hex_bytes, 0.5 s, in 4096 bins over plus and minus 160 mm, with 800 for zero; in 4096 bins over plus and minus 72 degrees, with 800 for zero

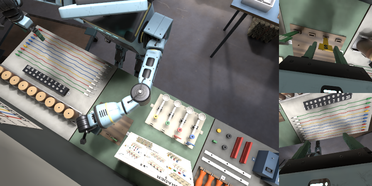R -575 726 569, 0 100 0, -88 0 48, 110. L -270 995 97, 0 100 0, -87 0 49, 56. Base. Camera 1107, 0 95 31, 100 0 0

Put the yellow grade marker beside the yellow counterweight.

8008008008008008000007FD802804800800800E99800800800
